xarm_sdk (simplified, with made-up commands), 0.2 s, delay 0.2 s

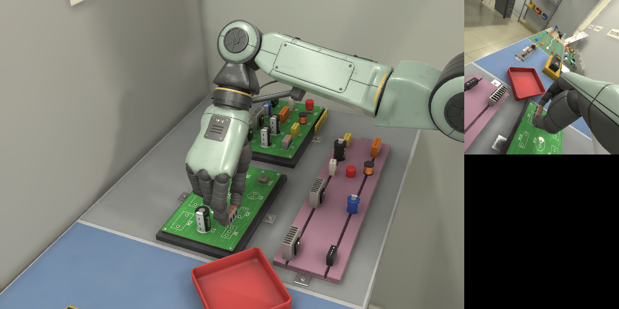R 555 110 74, 0 0 -100, -3 100 0, 13, tips 19 35 149, 20 80 150, 8 54 76, -13 52 67. Base. Camera 217 639 603, 43 -71 -56, -87 -48 -7
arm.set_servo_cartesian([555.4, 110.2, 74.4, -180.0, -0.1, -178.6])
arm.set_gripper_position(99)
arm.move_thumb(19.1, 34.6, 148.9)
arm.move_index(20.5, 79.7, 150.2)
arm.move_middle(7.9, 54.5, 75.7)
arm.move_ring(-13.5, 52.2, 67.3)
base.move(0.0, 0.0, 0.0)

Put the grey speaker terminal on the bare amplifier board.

arm.set_servo_cartesian([485.2, 104.0, 108.7, -180.2, -0.2, -177.8])
arm.set_gripper_position(132)
arm.move_thumb(19.0, 30.6, 148.9)
arm.move_index(19.7, 83.6, 150.2)
arm.move_middle(7.9, 53.7, 76.3)
